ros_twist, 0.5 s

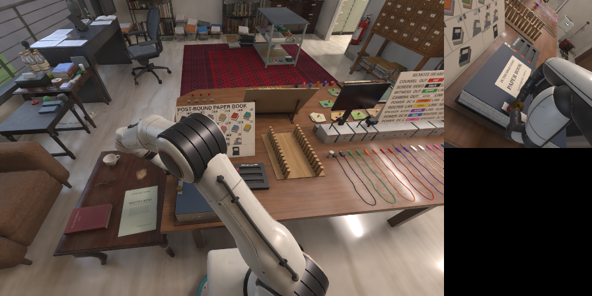R 523 306 95, 0 0 -100, 2 -100 0, 8, tips 26 45 154, 25 85 156, 9 64 89, -14 61 79, -31 60 72. Base. Camera 21 152 802, 68 -5 -73, -8 -100 0

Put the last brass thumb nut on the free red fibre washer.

twist: {linear: {x: -0.001, y: 0.000, z: -0.014}, angular: {x: 0.00, y: 0.00, z: 0.00}}
gripper: {position: 0.000}
thumb: {thumb_x: -0.002, thumb_y: 0.001, thumb_z: 0.000}
index: {index_x: 0.000, index_y: 0.000, index_z: 0.000}
middle: {middle_x: 0.000, middle_y: 0.000, middle_z: 0.000}
ring: {ring_x: 0.000, ring_y: 0.000, ring_z: 0.000}
little: {little_x: 0.000, little_y: 0.000, little_z: 0.000}
cmd_vel: {linear: {x: 0.000, y: 0.000}, angular: {z: 0.000}}
